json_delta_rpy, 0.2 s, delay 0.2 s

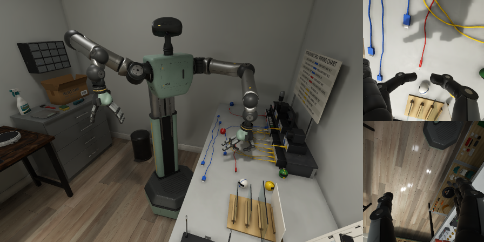R 270 -470 366, 0 0 -100, 42 91 0, 126, tips 0 -75 145, 23 74 147, 0 74 147, -23 74 147. L 600 176 129, -5 -5 -100, 62 78 -7, 24, tips 0 22 129, 23 -103 129, 0 -20 131, -23 -101 131. Base. Camera 1148 -525 764, -77 43 -46, 50 87 -2

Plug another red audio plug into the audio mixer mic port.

{"left": {"position": {"x": 3.6, "y": -5.5, "z": -32.0}, "rotation": {"roll": 0.5, "pitch": -0.3, "yaw": -2.0}}}
